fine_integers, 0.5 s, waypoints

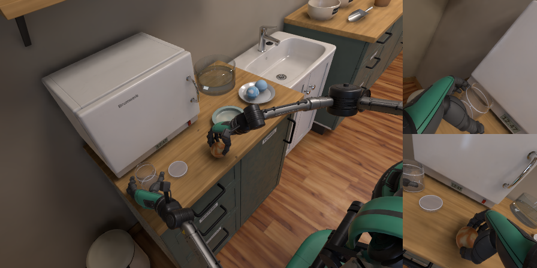R 598 127 42, 5 21 -98, 100 -2 5, 47, tips 15 16 124, 21 77 125, 4 79 125, -12 73 122, -27 75 110. L 690 388 49, 78 -55 -29, -58 -82 1, 88, tips 15 4 124, 21 -98 126, 4 -99 125, -12 -99 122, -28 -99 105. Camera 174 521 727, 55 -42 -72, -70 -71 -11
59788,12696,4229,-21433,-21191,-2822,4665,1518,1650,12423,2118,7711,12525,384,7919,12522,-1243,7295,12171,-2739,7515,10954,68976,38791,4918,21625,-6842,15969,8789,1509,438,12443,2101,-9818,12557,409,-9883,12522,-1237,-9915,12155,-2808,-9856,10488

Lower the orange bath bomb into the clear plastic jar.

59543,12018,8455,-21384,-21132,-2924,3129,1538,2983,12232,2022,6830,12423,393,7238,12430,-1240,7184,12164,-2740,7240,10955,68949,38617,4971,21701,-6900,15894,5204,1526,-1445,12456,2095,-7924,12565,414,-7833,12523,-1233,-7899,12154,-2742,-7316,10901
